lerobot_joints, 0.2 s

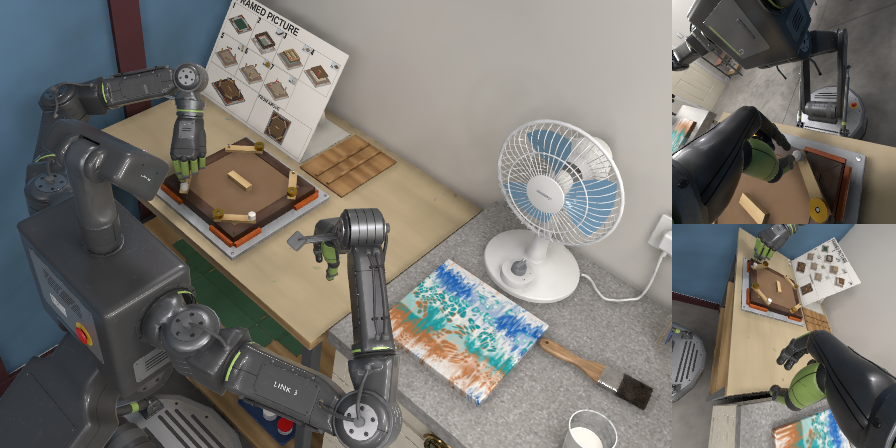R joints 101 76 -62 122 120 -84 -6, 332 -238 197, 0 0 -100, 49 87 0, 31, tips 15 24 124, 23 70 125, 6 70 125, -10 41 66, -21 39 59. L joints 87 59 -71 103 130 -103 -81, 353 240 90, 0 0 -100, 70 71 0, 1, tips 15 -33 123, 16 -55 125, 6 -43 73, -10 -40 64, -22 -39 58. Torso joints 270. Base. Camera -357 -825 1191, 55 46 -70, 70 -71 8
{"right_j1.pos": 101.2, "right_j2.pos": 76.0, "right_j3.pos": -61.7, "right_j4.pos": 121.6, "right_j5.pos": 119.5, "right_j6.pos": -84.2, "right_j7.pos": -6.1, "right_grip.pos": 32, "right_thumb_x.pos": 15.0, "right_thumb_y.pos": 23.8, "right_thumb_z.pos": 124.3, "right_index_x.pos": 23.3, "right_index_y.pos": 69.7, "right_index_z.pos": 125.1, "right_middle_x.pos": 6.1, "right_middle_y.pos": 69.6, "right_middle_z.pos": 125.5, "right_ring_x.pos": -9.8, "right_ring_y.pos": 40.6, "right_ring_z.pos": 65.7, "right_little_x.pos": -21.1, "right_little_y.pos": 39.5, "right_little_z.pos": 59.3, "left_j1.pos": 87.0, "left_j2.pos": 59.4, "left_j3.pos": -71.5, "left_j4.pos": 102.6, "left_j5.pos": 130.2, "left_j6.pos": -103.5, "left_j7.pos": -81.3, "left_grip.pos": 1, "left_thumb_x.pos": 15.1, "left_thumb_y.pos": -33.5, "left_thumb_z.pos": 123.3, "left_index_x.pos": 16.2, "left_index_y.pos": -55.5, "left_index_z.pos": 125.5, "left_middle_x.pos": 5.9, "left_middle_y.pos": -43.5, "left_middle_z.pos": 72.6, "left_ring_x.pos": -9.8, "left_ring_y.pos": -40.4, "left_ring_z.pos": 64.4, "left_little_x.pos": -21.6, "left_little_y.pos": -39.1, "left_little_z.pos": 58.4, "t1.pos": 269.5, "forward.pos": 0.0, "left.pos": 0.0, "turn_left.pos": 0.0}

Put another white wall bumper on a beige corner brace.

{"right_j1.pos": 101.2, "right_j2.pos": 76.0, "right_j3.pos": -61.8, "right_j4.pos": 121.6, "right_j5.pos": 119.5, "right_j6.pos": -84.2, "right_j7.pos": -6.1, "right_grip.pos": 32, "right_thumb_x.pos": 15.2, "right_thumb_y.pos": 24.0, "right_thumb_z.pos": 124.3, "right_index_x.pos": 24.1, "right_index_y.pos": 69.9, "right_index_z.pos": 124.8, "right_middle_x.pos": 5.6, "right_middle_y.pos": 69.8, "right_middle_z.pos": 125.6, "right_ring_x.pos": -9.9, "right_ring_y.pos": 40.6, "right_ring_z.pos": 65.6, "right_little_x.pos": -21.7, "right_little_y.pos": 39.5, "right_little_z.pos": 58.8, "left_j1.pos": 87.6, "left_j2.pos": 59.2, "left_j3.pos": -71.0, "left_j4.pos": 102.3, "left_j5.pos": 130.8, "left_j6.pos": -104.2, "left_j7.pos": -80.7, "left_grip.pos": 15, "left_thumb_x.pos": 15.1, "left_thumb_y.pos": -25.8, "left_thumb_z.pos": 124.4, "left_index_x.pos": 14.5, "left_index_y.pos": -68.4, "left_index_z.pos": 125.6, "left_middle_x.pos": 5.9, "left_middle_y.pos": -43.5, "left_middle_z.pos": 73.7, "left_ring_x.pos": -9.8, "left_ring_y.pos": -40.4, "left_ring_z.pos": 65.5, "left_little_x.pos": -21.5, "left_little_y.pos": -39.1, "left_little_z.pos": 58.5, "t1.pos": 269.5, "forward.pos": -0.1, "left.pos": 0.1, "turn_left.pos": 0.0}
